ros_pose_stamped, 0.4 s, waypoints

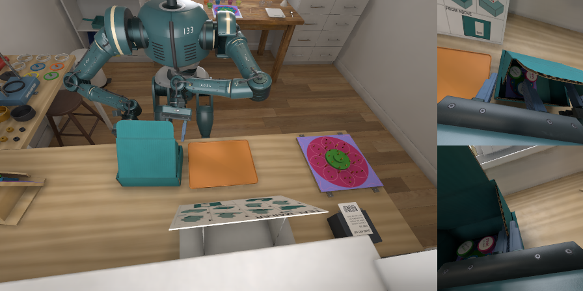R 464 -207 104, 97 -6 -24, -7 -100 -3, 2. L 433 -1 155, 73 -12 -67, -10 -99 8, 50. Base. Camera 929 102 774, -59 9 -80, 7 100 6
right_pose: {position: {x: 0.4638, y: -0.2070, z: 0.1041}, orientation: {x: 0.785, y: -0.036, z: 0.618, w: 0.007}}
right_gripper: {position: 0.0020}
left_pose: {position: {x: 0.4334, y: -0.0008, z: 0.1555}, orientation: {x: 0.915, y: -0.028, z: 0.400, w: 0.055}}
left_gripper: {position: 0.0502}
base: {forward: 0.0000, left: 0.0000, turn_left: 0.000}

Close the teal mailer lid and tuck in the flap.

right_pose: {position: {x: 0.4639, y: -0.2062, z: 0.1011}, orientation: {x: 0.790, y: -0.033, z: 0.612, w: 0.006}}
right_gripper: {position: 0.0003}
left_pose: {position: {x: 0.4107, y: 0.0016, z: 0.1806}, orientation: {x: 0.947, y: -0.090, z: 0.302, w: 0.068}}
base: {forward: 0.0001, left: 0.0004, turn_left: 0.000}
